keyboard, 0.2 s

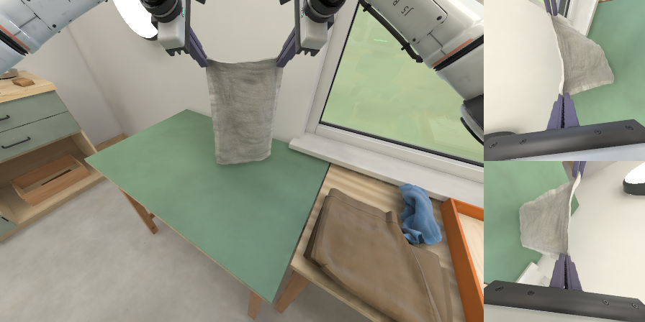R 115 114 570, -20 69 69, -1 -71 70, 3. L -112 114 571, 21 69 69, 0 71 -71, 3. Base. Head 0 41. Camera 530, 0 66 75, 100 0 0

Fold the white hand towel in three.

R> f2 s1 x3 L> f2 s1 x3
